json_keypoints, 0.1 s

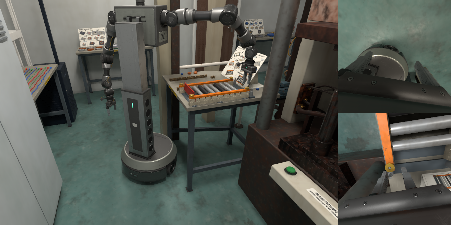R 172 -797 988, 0 0 -100, 66 75 0, 36. L -22 384 561, 0 0 -100, 98 18 0, 110. Base. Camera -1403 -973 1549, 78 41 -48, 45 -89 -2
{"right": {"points": [172.6, -796.8, 1107.8, 153.7, -818.1, 987.9, 190.8, -776.4, 987.6]}, "left": {"points": [-22.2, 384.7, 681.4, 41.6, 396.3, 561.3, -86.2, 372.5, 561.6]}, "base": [0.0, 0.0, 0.000]}

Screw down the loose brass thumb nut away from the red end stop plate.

{"right": {"points": [186.4, -785.3, 1111.6, 174.9, -810.2, 991.5, 197.7, -759.3, 991.7]}, "left": {"points": [-22.0, 384.5, 681.6, 41.7, 396.2, 561.5, -86.1, 372.3, 561.8]}}
